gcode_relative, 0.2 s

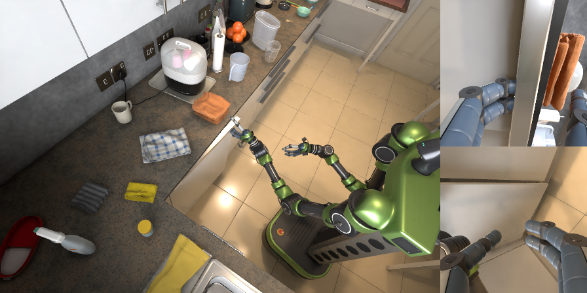R 468 -130 721, 70 43 -57, -44 -37 -82, 32, tips 0 -25 146, 12 24 146, -12 23 147. L 786 88 863, 98 17 -4, 4 1 100, 61, tips 0 86 140, 12 8 132, -12 9 132. Base. Camera 347 778 1903, 31 -44 -84, -73 -68 9

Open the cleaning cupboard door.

T1 G91 G1 X0.0 Y0.0 Z0.0 A0.0 B0.0 C0.0 S31.8
T2 G91 G1 X-0.4 Y-0.4 Z-0.1 A0.0 B-0.3 C-0.3 S57.1
T2 M100 (index) 0.0 1.8 -1.0
T2 M100 (middle) 0.0 -1.3 -0.8
